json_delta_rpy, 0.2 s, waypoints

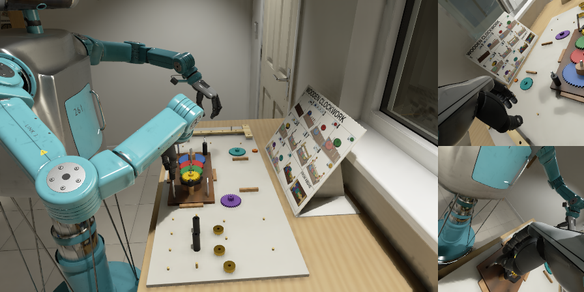R 388 -134 134, -1 1 -100, -34 94 1, 8, tips 15 34 124, 25 55 125, 5 58 125. L 505 272 134, 0 0 -100, -91 42 0, 26, tips 15 -26 124, 24 -67 126, 6 -68 125. Base. Camera 480 -863 564, 5 89 -45, 100 -6 -1

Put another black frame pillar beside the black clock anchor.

{"right": {"position": {"x": -0.2, "y": -0.4, "z": -4.3}, "grip": 0.00, "thumb": {"thumb_x": 1.8, "thumb_y": 11.8, "thumb_z": -3.8}, "index": {"index_x": -2.1, "index_y": -7.4, "index_z": -2.8}, "middle": {"middle_x": -0.1, "middle_y": -5.8, "middle_z": -2.7}}, "left": {"position": {"x": -0.1, "y": -0.2, "z": 0.1}, "grip": 0.28, "thumb": {"thumb_x": 0.2, "thumb_y": 0.7, "thumb_z": 0.0}, "index": {"index_x": -0.1, "index_y": -0.8, "index_z": -0.4}, "middle": {"middle_x": 0.0, "middle_y": -0.6, "middle_z": 0.0}}, "base": {"forward": 0.0, "left": 0.1, "turn_left": 0.0}}
